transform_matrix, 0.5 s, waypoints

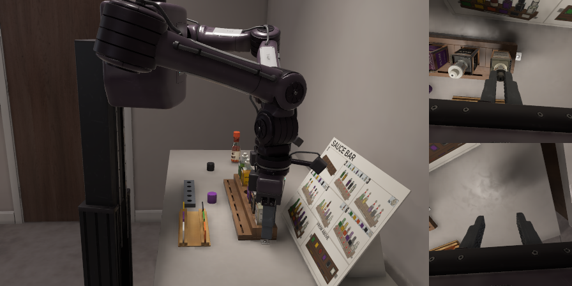R 387 -378 1057, 0 0 -100, -15 -99 0, 50. L 389 -77 1010, 0 0 -100, 18 -98 0, 11. Base. Camera 336 -1091 1432, -9 96 -27, 99 10 3
right matrix: 0.989 -0.148 -0.003 0.387 -0.148 -0.989 -0.001 -0.378 -0.003 0.001 -1.000 1.057; gripper: 0.050
left matrix: 0.984 0.179 0.003 0.389 0.179 -0.984 0.000 -0.077 0.003 0.001 -1.000 1.010; gripper: 0.011
base: 0.000 0.000 0.000

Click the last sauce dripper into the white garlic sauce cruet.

right matrix: 0.990 -0.143 0.000 0.387 -0.143 -0.990 -0.001 -0.378 0.000 0.001 -1.000 1.057
left matrix: 0.985 0.172 -0.003 0.389 0.172 -0.985 -0.004 -0.076 -0.003 0.003 -1.000 1.008; gripper: 0.030
